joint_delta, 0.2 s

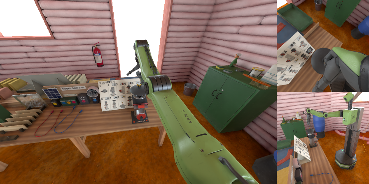R joints 89 4 28 -110 91, 718 -183 421, 15 59 -79, 1 -80 -60, 38, tips 15 -13 123, 20 42 63, 5 40 64, -13 103 122. Torso joints 721. Base. Head -18 36. Camera 134 -27 732, 77 -24 -59, -30 -95 0

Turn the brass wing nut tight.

R495503513499215499t500500500i500500500m500500500r500500500 B500500500
